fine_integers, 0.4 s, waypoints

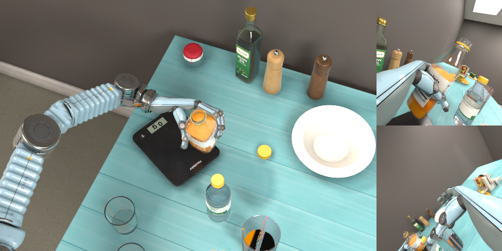R 561 -28 407, -14 96 -24, 99 14 -1, 108, tips 16 23 126, 25 155 127, 7 155 127, -11 156 122, -28 156 103. L 598 443 150, 3 -88 -47, -98 5 -17, 74, tips 15 -40 128, 24 -129 127, 6 -131 127, -12 -137 122, -27 -137 107. Camera 457 -210 1363, 8 50 -86, 96 -27 -6
56102,-2773,40738,-12664,-14541,-9875,10800,1608,2282,12634,2492,15526,12730,655,15508,12731,-1141,15581,12247,-2803,15589,10297,59823,44308,14989,14621,-17125,10638,7389,1548,-3955,12776,2429,-12909,12733,617,-13078,12734,-1152,-13722,12248,-2715,-13677,10675

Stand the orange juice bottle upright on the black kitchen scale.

56044,-2814,40766,-12665,-14542,-9891,10800,1608,2282,12634,2492,15526,12730,655,15507,12731,-1141,15580,12247,-2803,15589,10297,54765,47742,12592,14406,-14808,11687,5915,1595,-4777,12858,2415,-12052,12754,620,-12500,12651,-1122,-13618,12250,-2758,-13631,10698
